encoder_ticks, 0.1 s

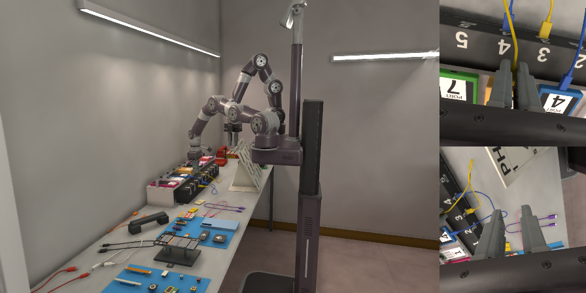R joints -24 4 14 137 0 25 -57, 281 -90 1098, 0 0 -100, -99 14 0, 24. L joints -30 77 -14 76 0 42 30, 508 -73 928, 0 0 -100, 0 100 0, 10. Torso joints 831. Base. Camera -116 1457 1408, 29 -94 -20, -96 -29 -1
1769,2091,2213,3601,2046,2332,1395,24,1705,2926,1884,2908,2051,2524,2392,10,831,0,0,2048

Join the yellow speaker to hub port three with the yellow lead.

1769,2091,2213,3602,2046,2332,1395,24,1704,2926,1884,2908,2051,2524,2392,25,831,0,0,2048
